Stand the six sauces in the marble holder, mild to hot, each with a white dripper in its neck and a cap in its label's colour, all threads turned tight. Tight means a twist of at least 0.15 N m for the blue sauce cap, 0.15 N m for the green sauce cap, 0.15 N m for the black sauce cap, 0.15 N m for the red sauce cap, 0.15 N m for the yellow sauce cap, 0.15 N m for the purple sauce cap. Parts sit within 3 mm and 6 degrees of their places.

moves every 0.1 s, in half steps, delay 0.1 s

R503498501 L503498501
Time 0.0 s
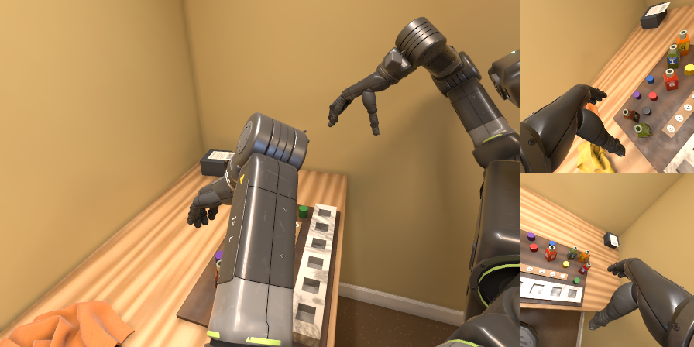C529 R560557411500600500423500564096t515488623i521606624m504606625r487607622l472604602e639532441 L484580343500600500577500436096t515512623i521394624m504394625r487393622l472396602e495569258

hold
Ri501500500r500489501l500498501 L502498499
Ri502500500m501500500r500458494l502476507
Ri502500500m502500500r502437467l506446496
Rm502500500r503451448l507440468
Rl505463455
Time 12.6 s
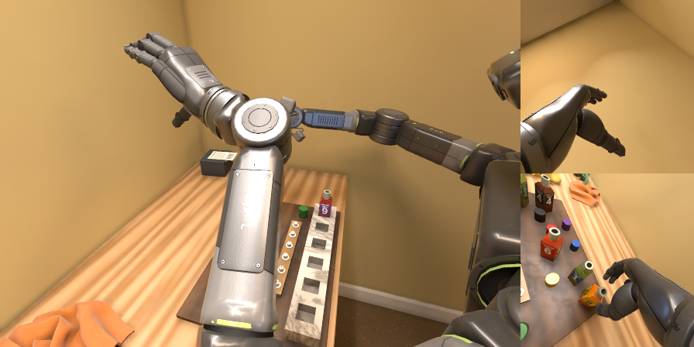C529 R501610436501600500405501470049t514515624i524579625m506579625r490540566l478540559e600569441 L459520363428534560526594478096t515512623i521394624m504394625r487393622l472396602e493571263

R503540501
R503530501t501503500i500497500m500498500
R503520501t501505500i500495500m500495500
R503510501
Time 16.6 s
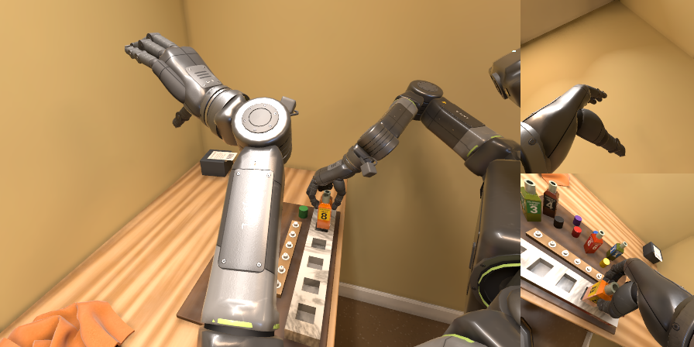C529 R544609398501600500406501533030t515523624i523569625m506569625r490542556l478541551e622551447 L459520363428534560526594478096t515512623i521394624m504394625r487393622l472396602e494571263

hold
R502498499500500504500
R500502500
R500510500500500504500
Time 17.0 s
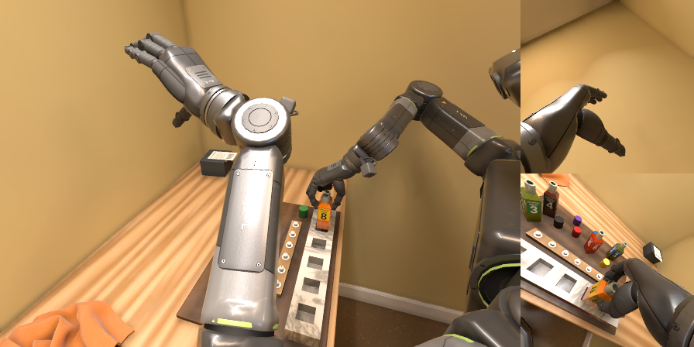C529 R544610398500600500406500533030t515523624i523569625m506569625r490542556l478541551e622551447 L459520363428534560526594478096t515512623i521394624m504394625r487393622l472396602e494571263

R500518500
R503526501
R503530501
R503524501
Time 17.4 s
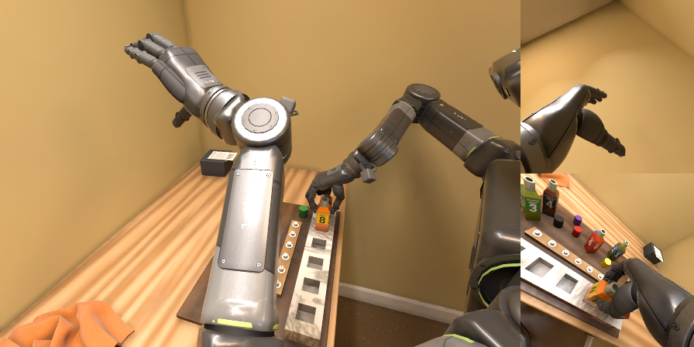C529 R543614398498600500406498533030t515523624i523569625m506569625r490542556l478541551e622554447 L459520363428534560526594478096t515512623i521394624m504394625r487393622l472396602e494571263

R502516499
R503506498
hold
hold
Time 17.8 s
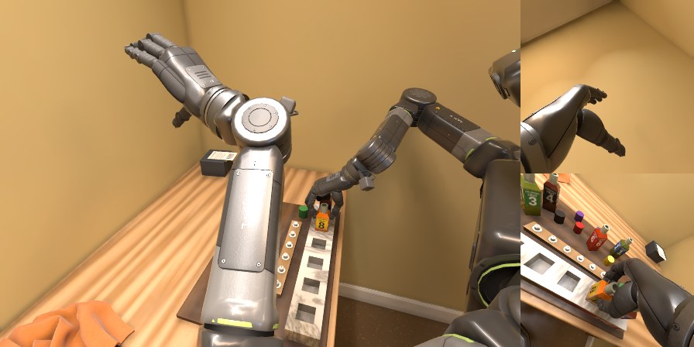C529 R543618398498600500406498533030t515523624i523569625m506569625r490542556l478541551e621556448 L459520363428534560526594478096t515512623i521394624m504394625r487393622l472396602e494571263

R503500501
hold
Rt501513497i500493498m500494498
Rt500499500i500499500m500499500
